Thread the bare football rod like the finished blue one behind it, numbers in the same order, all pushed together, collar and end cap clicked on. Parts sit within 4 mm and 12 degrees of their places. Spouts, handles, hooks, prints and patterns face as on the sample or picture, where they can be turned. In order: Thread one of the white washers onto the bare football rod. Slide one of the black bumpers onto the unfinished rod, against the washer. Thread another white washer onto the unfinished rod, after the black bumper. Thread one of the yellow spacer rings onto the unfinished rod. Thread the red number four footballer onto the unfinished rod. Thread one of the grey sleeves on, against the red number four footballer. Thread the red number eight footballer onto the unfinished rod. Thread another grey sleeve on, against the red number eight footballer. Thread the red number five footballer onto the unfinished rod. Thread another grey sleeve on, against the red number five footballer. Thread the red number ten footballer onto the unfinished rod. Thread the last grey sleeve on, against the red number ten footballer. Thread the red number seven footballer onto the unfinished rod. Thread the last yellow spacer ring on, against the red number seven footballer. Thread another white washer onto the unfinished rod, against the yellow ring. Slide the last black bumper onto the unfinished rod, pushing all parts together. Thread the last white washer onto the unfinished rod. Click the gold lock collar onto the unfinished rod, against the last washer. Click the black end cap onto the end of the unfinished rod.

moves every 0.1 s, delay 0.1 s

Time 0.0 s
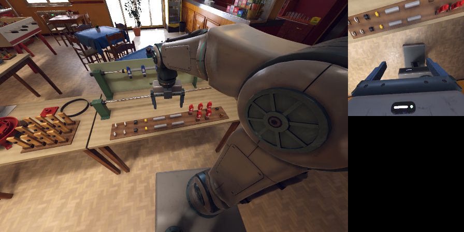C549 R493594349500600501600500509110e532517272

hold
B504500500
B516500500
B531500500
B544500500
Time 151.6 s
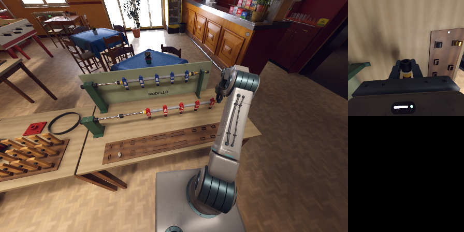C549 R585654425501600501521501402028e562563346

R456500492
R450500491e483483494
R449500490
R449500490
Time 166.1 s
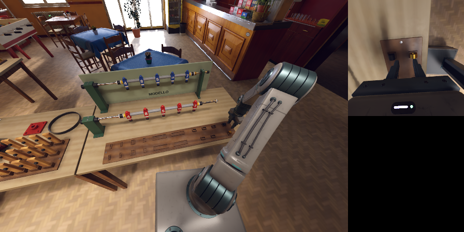C549 R604672374500600501522501402037e579547323

R504511487
R502504495
hold
hold
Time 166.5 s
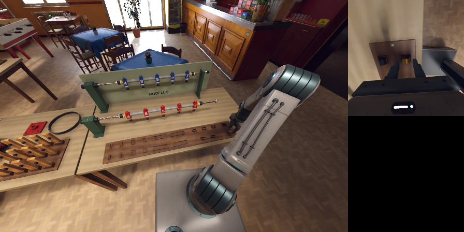C549 R605675370500600501522501402037e581547322

hold
R499507500500500500495
R500514500
R500517500
R500516500
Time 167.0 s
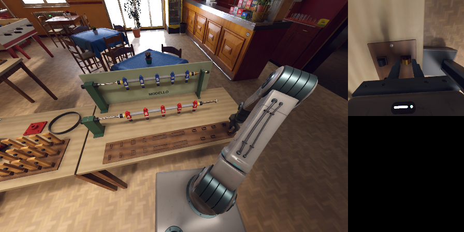C549 R605679370500600500522500402032e582550325

R500512500
R500507500
hold
hold
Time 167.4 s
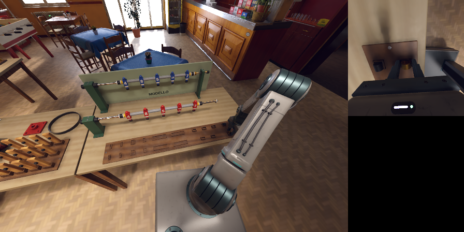C549 R605684370500600500521500402032e583553326

hold
R500500500500500500468
hold
hold
hold
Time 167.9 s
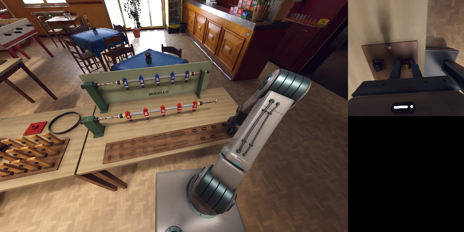C549 R605684370500600500521500402026e583552326

R500494500
R500484501
R498473509
R495465523
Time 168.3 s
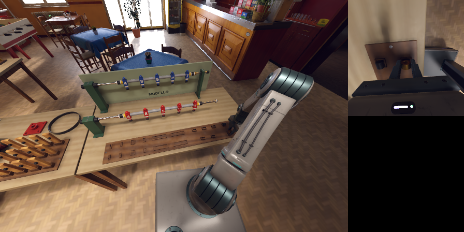C549 R605677372500600501521501402026e581549324

R493465536e489493501
R491470544
R491476548
R489481550
